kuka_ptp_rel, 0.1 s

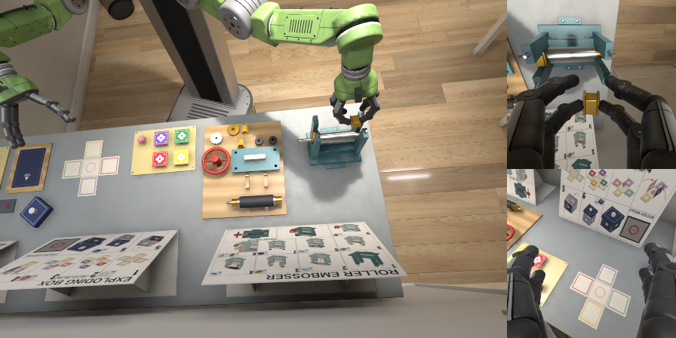R joints -2 -30 75 74 62 -94 77, 566 -45 265, 55 56 -62, 74 -67 5, 126, tips 18 -74 147, 18 74 147, -18 74 147, -18 -74 147. L joints 70 22 51 42 135 129 -7, 284 742 223, 9 20 -98, -34 93 15, 30, tips 19 23 146, 18 -23 147, -18 -17 146, -18 16 146. Torso joints 756. Base. Camera 711 693 918, -29 -21 -94, -31 94 -12

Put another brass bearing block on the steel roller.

R: PTP_REL {A1 0.05, A2 0.10, A3 -0.04, A4 -0.10, A5 0.04, A6 0.00, A7 -0.05}
L: PTP_REL {A1 0.88, A2 5.68, A3 -5.05, A4 -4.51, A5 0.35, A6 -1.03, A7 0.24}
